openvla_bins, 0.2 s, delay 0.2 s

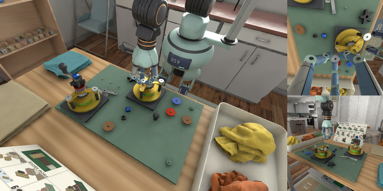R -3 -64 566, -8 67 74, 81 -39 43, 19, tips 0 -16 146, 15 9 146, -17 9 146. Base. Camera 553, 8 -66 -75

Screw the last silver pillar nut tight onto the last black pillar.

127 130 131 128 128 128 7 128 128 128 128 128 128 128 128 128 128 128 128
